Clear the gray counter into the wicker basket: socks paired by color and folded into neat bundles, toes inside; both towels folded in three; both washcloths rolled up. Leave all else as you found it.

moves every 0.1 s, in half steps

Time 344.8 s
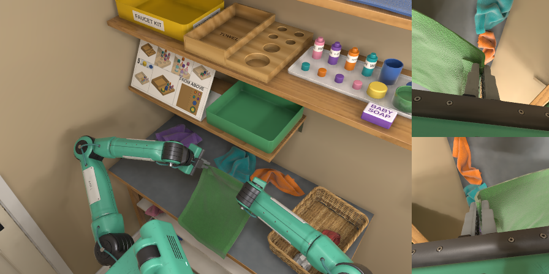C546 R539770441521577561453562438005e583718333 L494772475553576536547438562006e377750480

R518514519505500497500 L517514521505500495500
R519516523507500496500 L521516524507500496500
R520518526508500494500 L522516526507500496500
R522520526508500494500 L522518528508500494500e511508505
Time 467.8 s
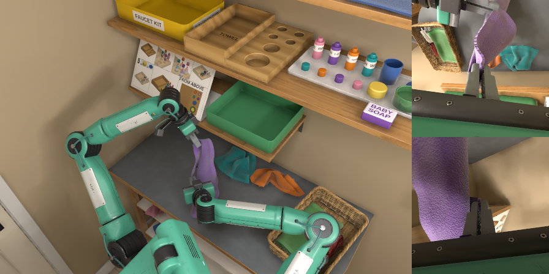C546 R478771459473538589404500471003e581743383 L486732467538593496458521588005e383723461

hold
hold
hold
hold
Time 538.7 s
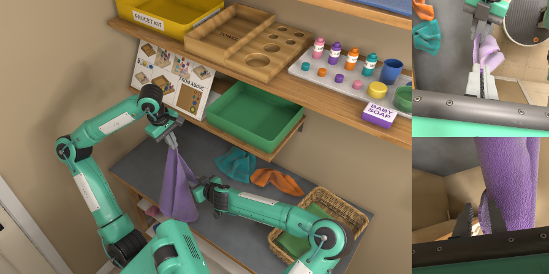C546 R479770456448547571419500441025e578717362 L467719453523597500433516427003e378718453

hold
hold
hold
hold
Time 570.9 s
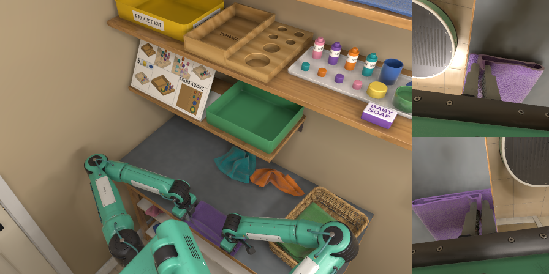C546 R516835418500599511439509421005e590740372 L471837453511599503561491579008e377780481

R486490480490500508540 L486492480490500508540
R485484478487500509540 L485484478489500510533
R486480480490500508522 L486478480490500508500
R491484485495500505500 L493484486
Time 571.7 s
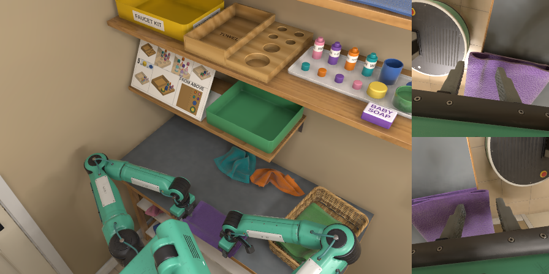C546 R513831413493600503439498421050e592741371 L468834448504600495561502579050e378779481

hold
hold
R504480501498500501505 L501480502498500501505
R507464504495502503509 L504462507498500501508
R511464505497506503500 L504464507498506501500
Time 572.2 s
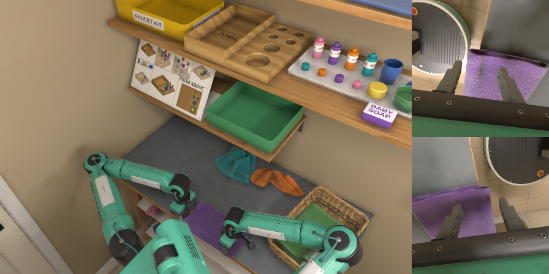C546 R514827414492600501438496422059e593740369 L468829450503600493561503579058e378777481

R511474505497514503500 L506474508498514500500
R513482507500524502500 L505482512500524498500
R512488509500530500500e501484488 L505488514503532497500e498494500
R513490507500534500500e499484487 L505490514503534495500e496494499
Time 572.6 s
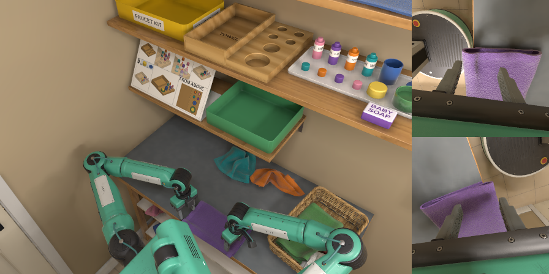C546 R517823416491600502424494435059e594738366 L469825453504600493576502566058e378776481

R513490505500534502500e501488488 L505492512501534494503
R513492505501534502500 L505494512501534494500
R511494505501536502503 L503494511503534495500
R510496502500534502500 L502494509503534495500
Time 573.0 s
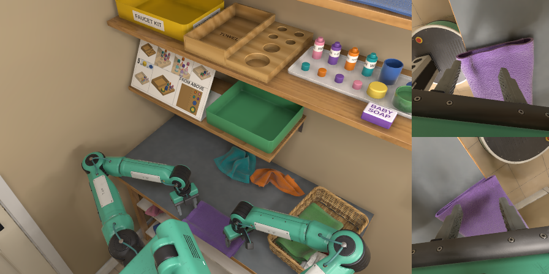C546 R519822418490599504411493454059e594735363 L470825456506600493588498547061e376776480

R509496504500534500500 L504496507503534495500
R507496504500534500500 L505498505501534494500
R505498503500534502500 L503498503501534494500
R503500503500534502500 L503498503503534495500
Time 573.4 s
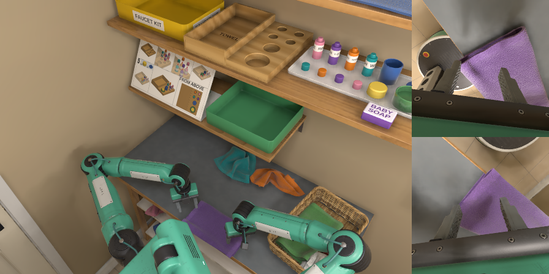C546 R521821419490599507402491482062e593733361 L471824457509599493598493519061e375777480

R504500501499534504500 L504498501503534495500
R502502500497534503500e492490498 L504502499503534495500
R501506502497534503500 L505506497503534495500e500502500
R499508504497534503500 L505508497503534497500
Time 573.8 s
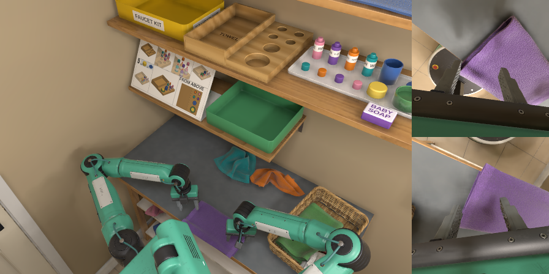C546 R521823420489599507401489508062e592730361 L472825458511599492599489492061e375778480

R499510504497534503500 L504510499503534497500
R499514504497534503500 L507512498503534495500
R499514504497534503500 L507514496503534495500
R497516503499534506500 L507516496503534497500
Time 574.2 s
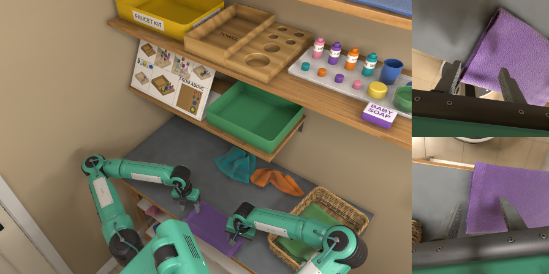C546 R521826421488599508406487531062e590729363 L473828458512599492594486469061e375780480

R495516503499534506500 L508516494503534497500
R495518503497532503500 L508516494503532497500
R495516503498526501500 L505516495503526497500
R495514503500522502500e487494511 L505514495503522497500e503500503
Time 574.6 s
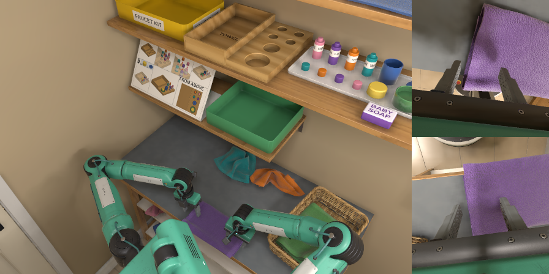C546 R519830423487599509417485554062e588729365 L475833457512599490583484446061e377781481

R498510501500518502500e490494508 L504510493502518499500
R499504498500510502500 L503504495502510499500
hold
L500498498500500500500
hold
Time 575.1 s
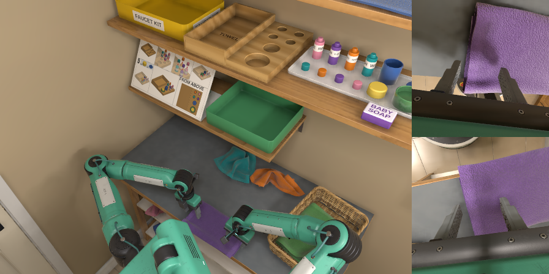C546 R519831423487599510421484559062e586728366 L475834457513599491579484441061e377781481

R500500498
R499508498 L500506498
R499516498 L501514496
R498518500 L501518496
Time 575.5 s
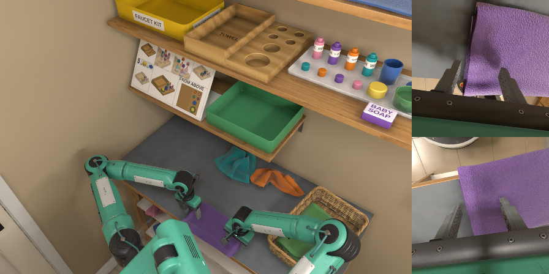C546 R519834423487599509421484559062e586729367 L475836456513599491579484441061e377782481

R498518500 L501518496
R498518500 L503518497
R499518498 L503518497
hold
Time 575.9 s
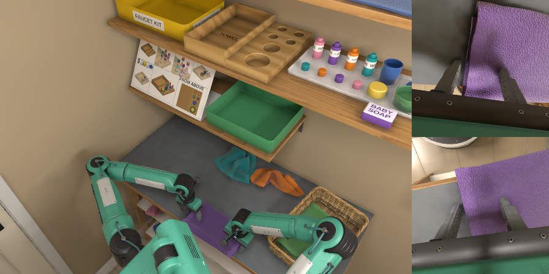C546 R519838423487599509421484559062e585730370 L475840456513599490579484441061e378783481

R500502498
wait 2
L500500498
R500500498
hold
R499502498
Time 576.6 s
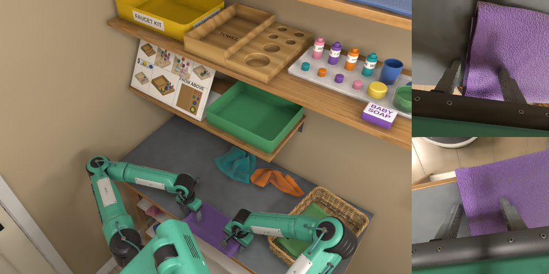C546 R519838424487599510421484559062e585731370 L475840456513599491579484441061e378784481

hold
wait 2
R499500498 L501500496
R496500501 L506500493
R493500504500500500490 L509500490500500500491
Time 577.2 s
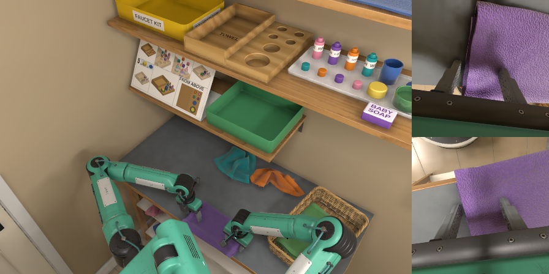C546 R518838424487599510421484559061e585731371 L476840456512599491579484441061e378784481

R490502506 L511500490
R490502506500500500490 L511500490500500500490
R488500505500500500490 L511500488500500500490
R488500505500500500490 L511500488500500500490
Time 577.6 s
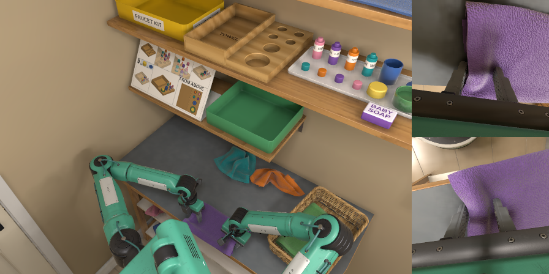C546 R516839425487599509421484559041e583731373 L478841454513599490579484441042e381784483

R490500506500500500490 L511500490500500500490
R493502504500500500490 L508500492500500500490
R496502501500500500490 L506502493500500500490
R498502500500500500490 L503502495500500500490
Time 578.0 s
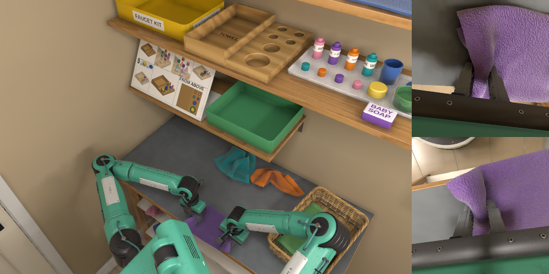C546 R514838427486599510421483559022e582731375 L480840453513599490579484441025e384784484

R500502498500500498490 L500502498500500500490
R503502497500500498491 L499502498501500502490
R503502497500500500492 L499504498501500502490
R503504497498500500493 L500504500501500502490
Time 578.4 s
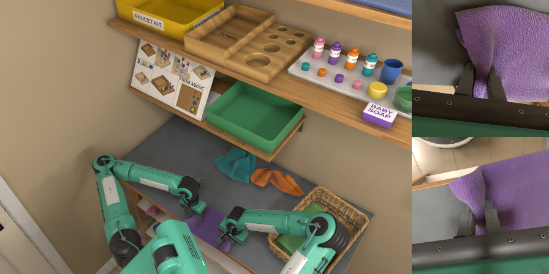C546 R514838427487599510421483559015e582731375 L480840452513599490579483441020e384784484

R503504497499500498493 L498504500501500502490
R503502497499500498493
hold
hold
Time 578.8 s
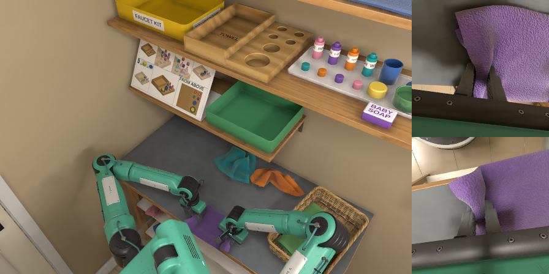C546 R514838427487599510421484559014e581731375 L480840453513599490579483441020e384784484

R505484497 L500486500
R506466500 L500468500
R504456499 L500458500
R504454499 L500456500500500500500
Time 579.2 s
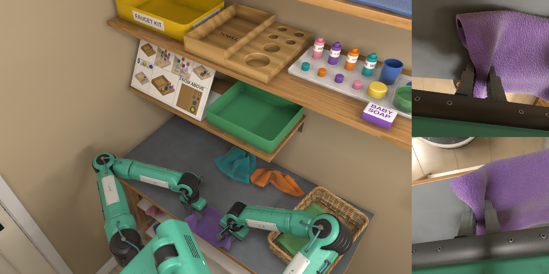C546 R514831428487599509421484559013e582729372 L481833453513599490579484441019e384782484

R504452499 L502456500
R504458499 L502460500
R502474500 L500474500
hold
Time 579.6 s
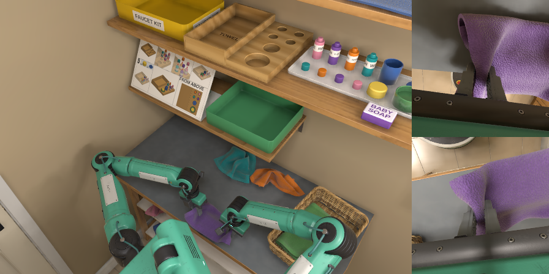C546 R515824428487599509421484560013e583727368 L481827453513599490579484441019e385779484

hold
R501500496502500500500
hold
hold
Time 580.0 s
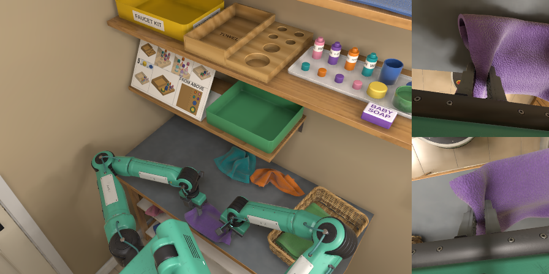C546 R515824428487599510421483559013e584727368 L481827453513599490579484441019e385779484

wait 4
R502494499 L500494498
R506470500500496500500 L503470495500496502500
R512444503500490500500 L506444491500490502500e516472504
R518432502500488500500 L510430486502488500500e519466505
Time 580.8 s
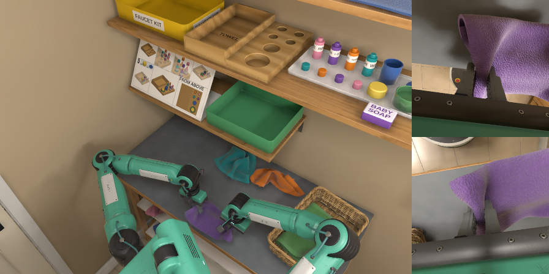C546 R515820429487599510420484558013e585726365 L481823453513599490580484443019e386776485

R524428502500486500500 L515426483502486500500e525462506
R530436503500482500500 L519436480500484500500
R534446504500480500500 L524446479500480500500
R542454504500478500500 L531452475500478500500
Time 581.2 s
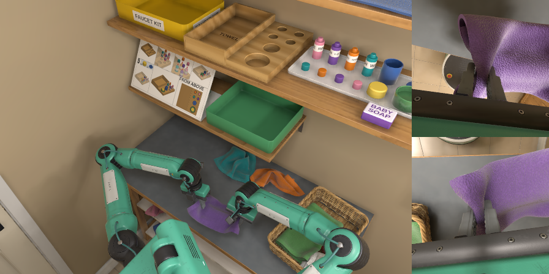C546 R522804430485599507413484546013e590726358 L486807449514599493588484455019e393769486

R549460502500476500500 L536458472500478500500
R549468500500478500500 L536468470500478500500
R546478499500482500500 L532478471500482500500
R525490498500490500500 L517488482500490500500
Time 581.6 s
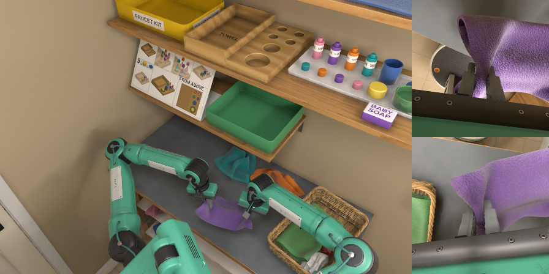C546 R532797431484599505407483532013e595729354 L494800444515599495594484469018e404762488

R507496498 L506496493
R499498498500498498500
hold
L499498498
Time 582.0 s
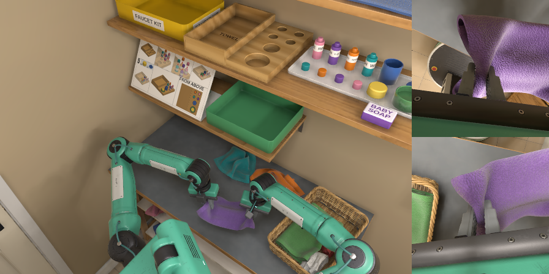C546 R533797430484599504406484530013e596730353 L494800443515599495594484471018e405762488

hold
B500499500
B500491500
B500476500
B500461501
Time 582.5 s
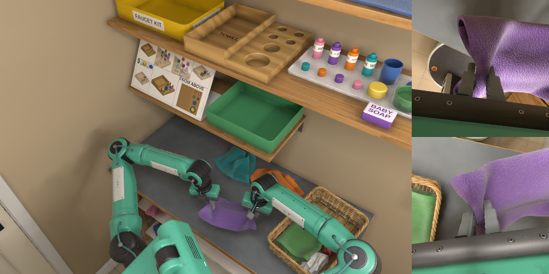C546 R536797429485599504406485530013e599730350 L497800441516599494594483471018e409762485

B500451501
B500450500
B501454500
B501466500
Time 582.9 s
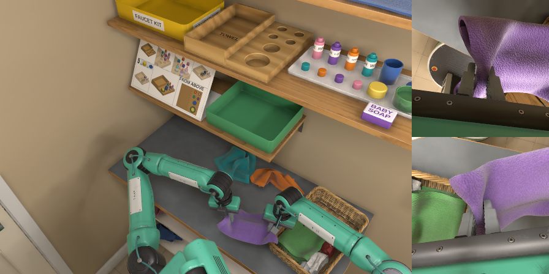C546 R553797416484599505406483530013e616730338 L513799428515599495594484471018e425762472

L493500504500500500500 B500482500
hold
hold
hold
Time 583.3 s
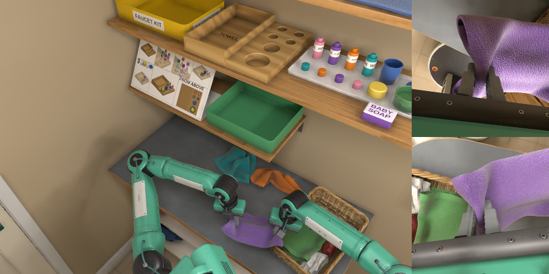C546 R557797412484599505406484530013e619729335 L518799425515599495594485471018e428762469

hold
hold
hold
hold
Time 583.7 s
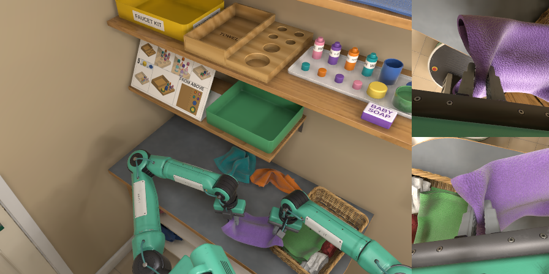C546 R557797412484599505406484530013e620730335 L518800425515599495594484471018e429762469

R500498498 L500498498
R514496501500494500500 L512496493500494500500
R530496505500488500500 L524494487500488500500
R543496509500484500500 L537494484502484500500
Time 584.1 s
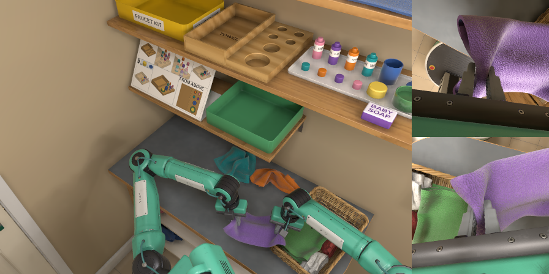C546 R560796413484599504405484526012e621731335 L520799424515599496596484475017e432761469

R551494509500480500500 L544494482502482500500
R557494512500478500500 L549494479500478500500
R560494515502476499500 L554494481500476500500
R560494517502474499500 L556494483500476500500
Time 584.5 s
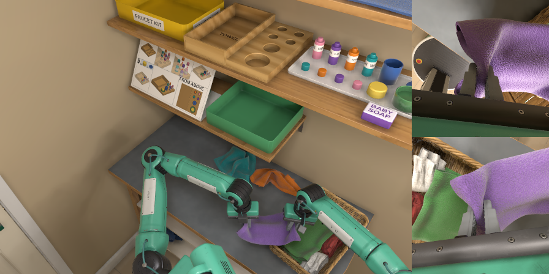C546 R572796416484599501402484510012e625736333 L532798420515599499598485491014e445757469

R559494519500472498500 L556494483500474500493e560474490
R556496522500472500500 L558494484500474498493
R552498521500474500500 L557496485500474498494
R552498523500474498500 L554498489500474500494
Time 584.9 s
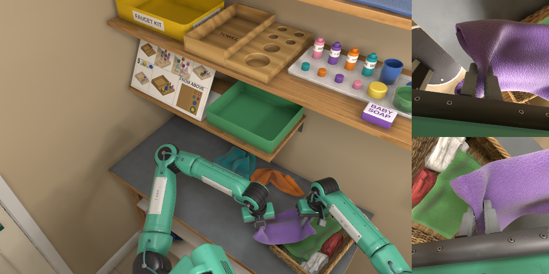C546 R585795421483599498402483489012e627741335 L545798417515599502598485510012e459751467

R549498527500474498500e494512523 L554498491500474500494
R546498532500474498500 L556496491500474500500
R545500534500474498500 L557498494500474500500
R548500539502474499500 L565500496500472500500
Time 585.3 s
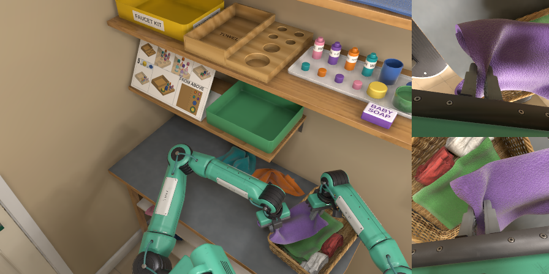C546 R596795428485599495406484470012e625744341 L557798416514599504594485529012e471749463

R551502542502474499500 L572500500500472500500
R551502544500474498500 L574500502500474500500
R549502543500474498500 L571504503500474500500
R543504542502474499500 L567506504500472500500
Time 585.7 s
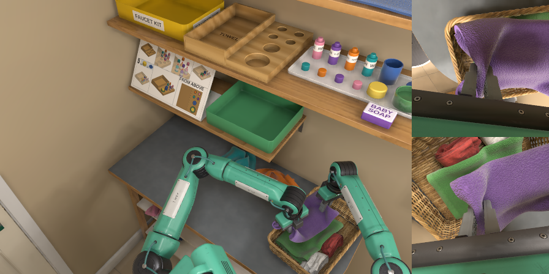C546 R607796438486599492414484452012e622749350 L574798416512599507587486548011e485748458

R538506536503472497500 L563506505500472500500
R532508529501472496500 L549506504500474500500
R523510522500474498500 L536508505500474500500
R511518513502480499500 L520516503500480500500
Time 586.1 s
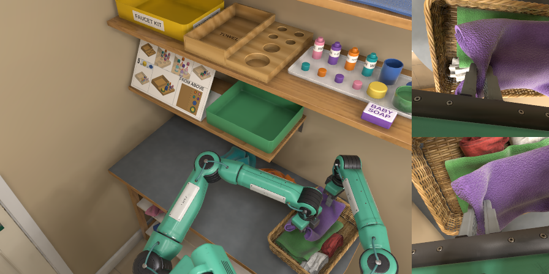C546 R615798445489599490425485436011e617753357 L585800417510599509576486564011e495748452

R505528505503486497500 L508530502498486500500e511510499
R500550500 L500550500498492500500
R498566500 L498566500
R498566500502498499500e508528502 L498568500500498502500
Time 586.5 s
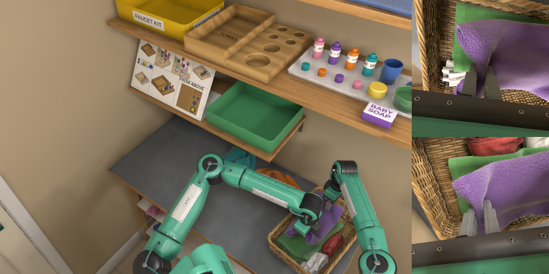C546 R616808446491599491429487431011e619757358 L587811418509599510571487569011e497752453

R499554498 L498554500
R497528497 L496528499
L497506497498500500500
hold
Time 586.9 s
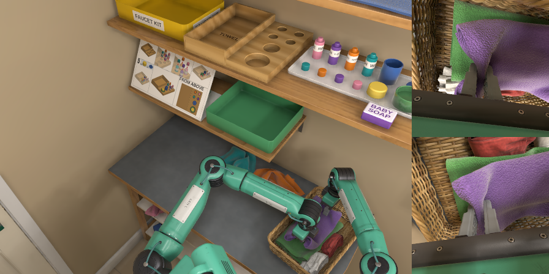C546 R616816446491599492429488431011e620760357 L587819418509599509571487569011e498756454

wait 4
L496498499
hold
R498496500
hold
hold
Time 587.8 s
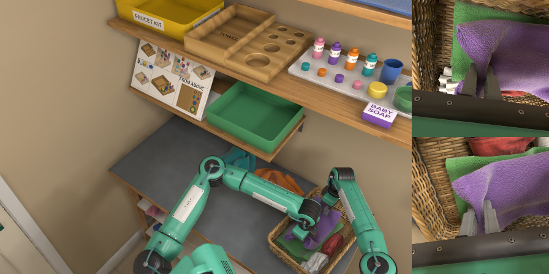C546 R616816446491599492429488431011e620760357 L586819418509599509571488569011e498756454

hold
R491508504 L492506506
R487518509502500499500 L487516511498498501500
R490524508503500497500 L488524507497498503500
R498526501503500497500 L496526501497500503500
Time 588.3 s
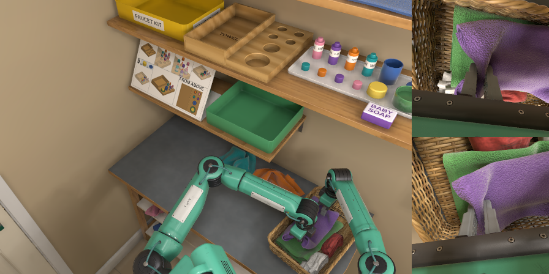C546 R614819448492599492429489431011e620761358 L585821419508599508571489569011e497758455

R503526495503500497500 L501528494497500503500
R507526489503500497500 L505528489
R509524490503498497500 L507524487498498501500
R509520490503498497500 L507520487497500503500
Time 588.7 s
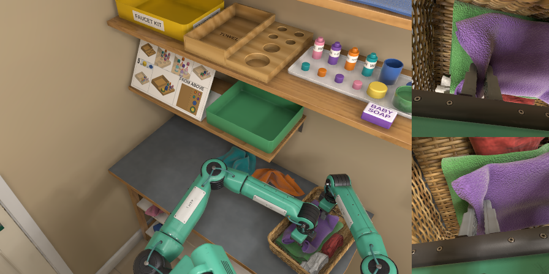C546 R615825447494600494428492431011e622764356 L586828418506600506572491569011e499762455

R506512493 L502512492
L499502496
hold
hold
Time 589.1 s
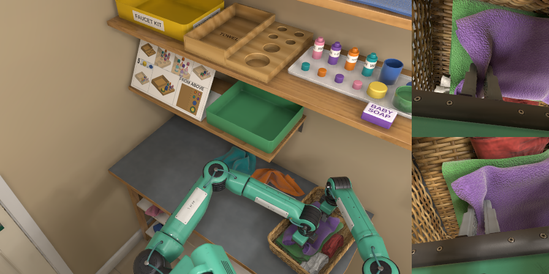C546 R616828446495600495429493430011e623764355 L587830417505600505572493569011e501763454

hold
R503498503500500500510 L493498496500498500510
R506498508500500500522 L490498491500498500523
R508496510 L486498488
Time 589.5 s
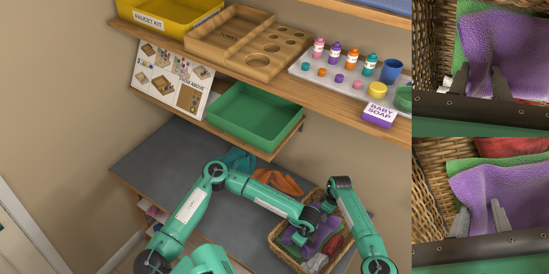C546 R617828447495600495429492430034e622765356 L586830416505600506571493570035e500763454

R510496511500500498522 L484496488498500500521
R512494511 L485494486
R510494511500500500510 L485494486500500500510
R506492508 L488494489
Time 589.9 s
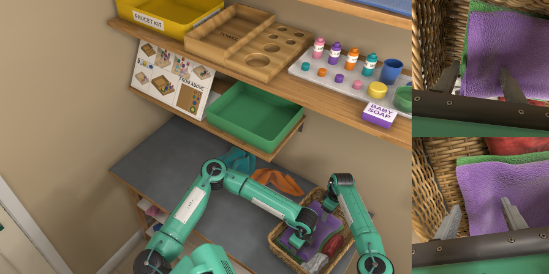C546 R620827449495600495429493430064e621765359 L583830413505600505571493570064e499762455

R505492505 L492492492
R503490503 L495490495
R498488500 L497488497
hold
